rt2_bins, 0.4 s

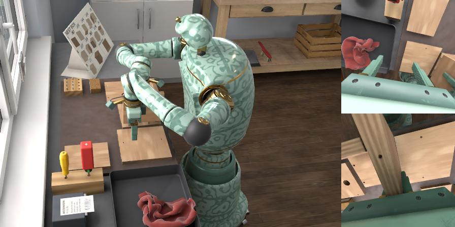R 375 16 144, 0 0 -100, -3 100 0, 18. L 440 280 237, 0 0 -100, -1 -100 0, 80. Base. Camera 585 1482 1215, -19 -78 -59, -98 19 6

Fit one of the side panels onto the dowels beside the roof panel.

0 131 120 114 127 126 128 254 128 128 128 128 128 128 71 128 128 128
